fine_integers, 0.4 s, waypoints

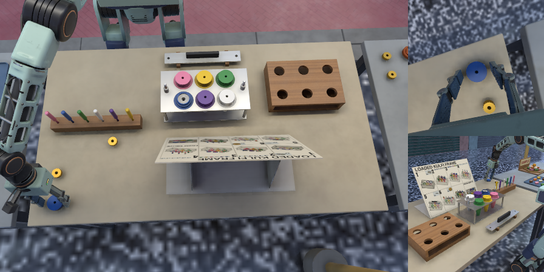R 727 -254 28, 24 -1 -97, -5 -100 -1, 69. Base. Camera 866 207 1022, -32 2 -95, 5 100 1
72655,-25413,2794,31175,-819,3729,6892,0,0,0

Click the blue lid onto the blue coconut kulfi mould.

72665,-25421,2643,31167,-819,3753,4090,-4,9,0
